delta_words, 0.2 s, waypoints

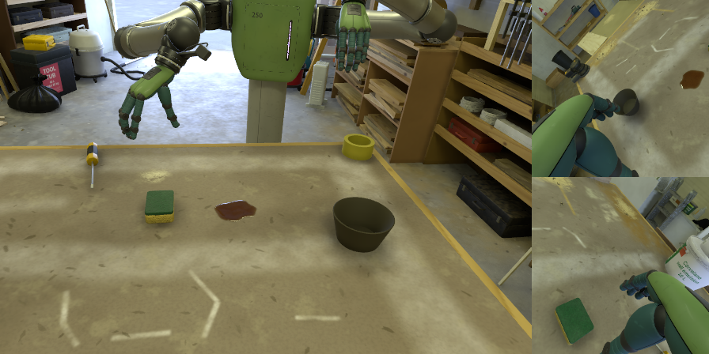R -228 383 826, 5 100 -9, -72 -2 -69, 96, tips 15 -9 124, 21 103 125, 4 103 126, -13 104 122, -28 102 103. L 210 246 1013, 0 100 0, 5 0 100, 96, tips 15 12 123, 21 -106 124, 4 -106 125, -13 -107 122, -28 -104 102. Camera 585, 4 51 86, 100 -7 0

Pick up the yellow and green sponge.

R right 5 down 37 near 19 tipnear 1 cw 9 tipright 1t500500500i500501500m500500500r500500500 L right 0
